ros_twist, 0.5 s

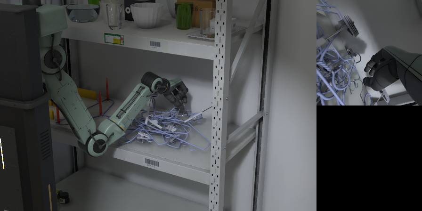R 681 -256 129, 42 -39 -82, 91 22 36, 15, tips 19 39 148, 30 73 150, 8 73 150, -14 48 80. Base. Camera -1274 -1101 901, 84 41 -35, 44 -90 -1

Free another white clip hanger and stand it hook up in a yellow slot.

twist: {linear: {x: -0.018, y: 0.020, z: -0.016}, angular: {x: -0.17, y: -0.02, z: 0.09}}
gripper: {position: 0.015}
thumb: {thumb_x: 0.000, thumb_y: 0.000, thumb_z: 0.000}
index: {index_x: 0.000, index_y: 0.000, index_z: 0.000}
middle: {middle_x: 0.000, middle_y: 0.000, middle_z: 0.000}
ring: {ring_x: 0.000, ring_y: 0.000, ring_z: 0.000}
cmd_vel: {linear: {x: 0.000, y: 0.000}, angular: {z: 0.000}}
